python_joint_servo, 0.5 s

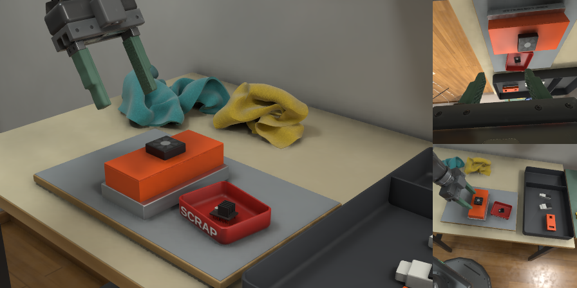R joints -35 21 113 -38 58 124, 433 55 171, 23 -47 -85, 91 42 1, 64. Torso joints 418. Camera 270 -677 431, 33 85 -41, 93 -37 0
arm.servo_j([-0.604, 0.359, 1.980, -0.658, 1.007, 2.156])
arm.gripper.move(0.064)
torso.move(0.418)

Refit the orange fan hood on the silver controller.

arm.servo_j([-0.605, 0.356, 1.978, -0.653, 1.016, 2.154])
